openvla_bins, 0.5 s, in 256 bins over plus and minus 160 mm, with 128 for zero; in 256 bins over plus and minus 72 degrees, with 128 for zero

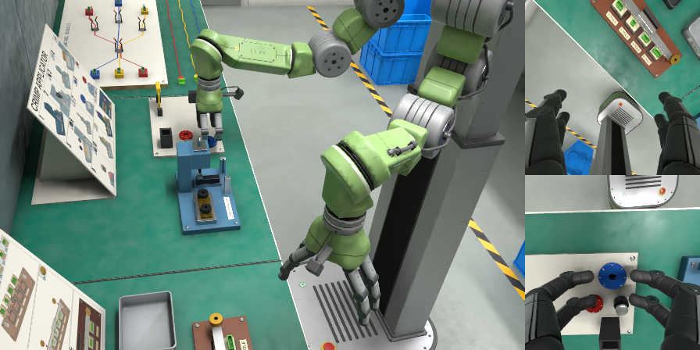R -147 -112 1470, -7 78 62, 21 62 -75, 44, tips 18 -31 131, 18 30 130, -18 30 131, -18 -30 130. L 107 184 876, -7 78 63, -82 -40 41, 126, tips 18 74 147, 18 -74 147, -18 -74 147, -18 74 147. Base. Camera 1681, 7 -78 -62

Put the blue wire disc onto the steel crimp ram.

126 148 144 128 128 128 90 128 128 128 128 128 128 128 128 128 128 128 128 128 128 128 128 128 128 255 128 128 128 128 128 128 128 128 128 128 128 128 128 128 128
